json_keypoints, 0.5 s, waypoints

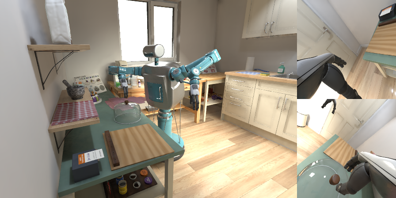R 498 -13 212, 0 0 -100, 50 86 0, 52, tips 15 13 124, 21 80 126, 4 80 125. L 348 530 211, 0 0 -100, -73 -68 0, 96, tips 15 12 123, 21 -106 124, 4 -106 125. Base. Camera 1212 1005 556, -66 -69 -30, -72 70 -2
{"right": {"points": [497.8, -12.6, 332.0, 479.6, -43.6, 211.9, 515.9, 18.6, 212.0], "thumb": [14.9, 13.5, 124.5], "index": [20.9, 80.4, 125.6], "middle": [4.2, 80.5, 125.4]}, "left": {"points": [348.4, 529.5, 330.9, 305.9, 490.2, 210.9, 390.7, 569.3, 211.0], "thumb": [15.2, 12.0, 123.1], "index": [21.2, -105.7, 124.2], "middle": [4.1, -106.2, 125.3]}, "base": [0.0, 0.0, 0.000]}

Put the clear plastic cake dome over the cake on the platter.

{"right": {"points": [498.0, -11.5, 330.5, 479.6, -42.8, 210.6, 515.9, 19.4, 210.4], "thumb": [15.0, 13.2, 124.5], "index": [20.8, 80.6, 125.6], "middle": [4.2, 79.9, 125.4]}, "left": {"points": [349.6, 530.5, 330.4, 306.9, 491.0, 210.5, 391.7, 570.2, 210.4]}, "base": [1.9, 1.4, 0.001]}
